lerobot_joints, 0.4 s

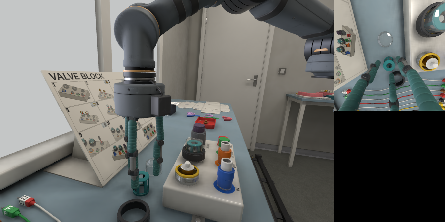R joints -2 -26 63 61 -18 66 -114, 640 237 49, -1 0 -100, -82 -57 1, 55. Torso joints 773. Camera 496 542 269, 27 -94 -22, -96 -28 3
{"j1.pos": -2.4, "j2.pos": -25.9, "j3.pos": 63.5, "j4.pos": 60.9, "j5.pos": -17.6, "j6.pos": 66.0, "j7.pos": -114.3, "grip.pos": 43, "t1.pos": 772.9}

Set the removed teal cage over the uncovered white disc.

{"j1.pos": -2.4, "j2.pos": -26.0, "j3.pos": 65.1, "j4.pos": 60.8, "j5.pos": -17.0, "j6.pos": 64.0, "j7.pos": -113.5, "grip.pos": 43, "t1.pos": 772.9}
